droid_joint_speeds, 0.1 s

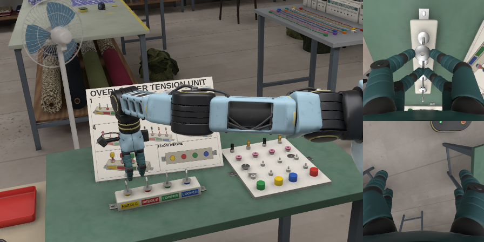R joints -2 119 18 122 -57 87 127, 361 -306 279, 0 0 -100, 0 100 0, 112, tips 19 -66 131, 19 66 131, -19 66 131, -19 -66 131. L joints 51 103 -68 71 -76 77 -15, 288 690 106, 0 -1 -100, 96 29 -1, 21, tips 19 17 131, 19 -20 131, -19 -6 131, -19 6 130. Torso joints 721. Base. Camera -801 492 770, 90 5 -42, 3 -100 -5

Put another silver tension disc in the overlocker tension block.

[0.01, -0.01, 0.00, 0.00, 0.00, 0.00, 0.00, 0.00, 0.000, 0.000, 0.000, 0.000, 0.000, 0.000, 0.000, 0.000, 0.000, 0.000, 0.000, 0.000, -0.01, -0.01, 0.00, -0.04, 0.01, 0.00, -0.04, 0.94, 0.000, 0.000, 0.000, 0.000, 0.000, 0.000, 0.000, 0.000, 0.000, 0.000, 0.000, 0.000, 0.000, 0.000, 0.000, 0.00]
